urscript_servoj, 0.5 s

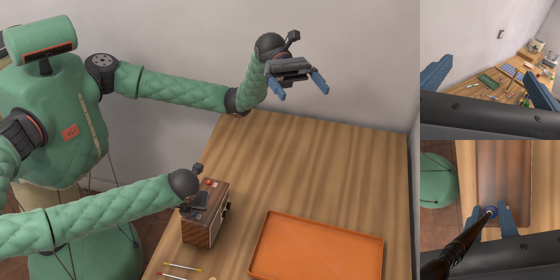R joints 114 49 -109 111 -55 68 -55, 697 -134 143, -14 41 -90, 95 32 0, 24. L joints 79 21 -32 92 -122 59 14, 937 31 536, 72 -69 -7, -68 -73 7, 110. Torso joints 484. Base. Camera 1189 -929 1171, -37 68 -63, 88 47 0
servoj([1.9959, 0.8470, -1.9079, 1.9321, -0.9514, 1.1847, -0.9653]) # right
rq_move(198) # right
servoj([1.3714, 0.3583, -0.5509, 1.6059, -2.1331, 1.0211, 0.2383]) # left
rq_move(0) # left
set_torso([0.484])
set_base([0.000, 0.000, 0.0000])

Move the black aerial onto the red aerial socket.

servoj([2.2023, 0.8594, -2.1183, 2.1142, -1.3054, 0.8772, 0.1056]) # right
servoj([1.3711, 0.3585, -0.5508, 1.6040, -2.1322, 1.0204, 0.2370]) # left
set_base([0.000, 0.000, -0.0002])
